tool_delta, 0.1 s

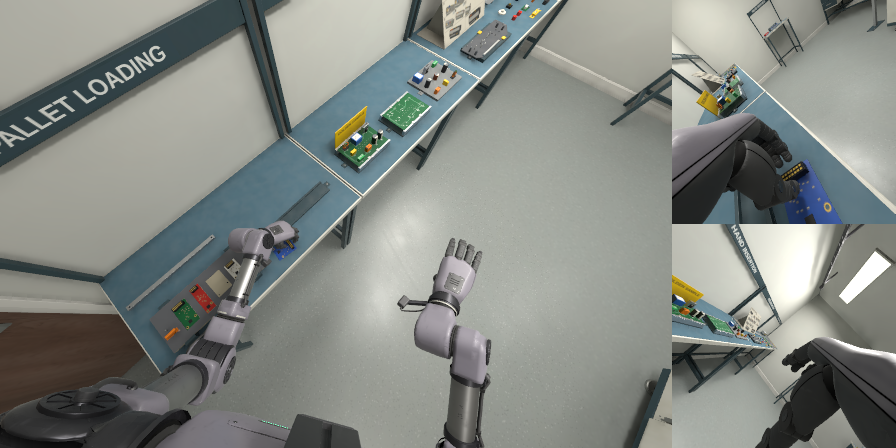R 302 647 140, 43 80 41, 28 -56 78, 96, tips 15 -12 123, 26 105 124, 5 106 125, -16 106 122, -40 102 103. L -179 882 267, 0 100 0, -79 0 -62, 25, tips 15 -27 125, 22 -66 126, 5 -67 125, -11 -40 66, -27 -37 59. Base. Camera 913, 0 93 36, 100 0 0

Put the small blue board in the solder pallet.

R500500500 L500500513500500500489t500494500i499505500m500505500r500500499l500500499 B500500500
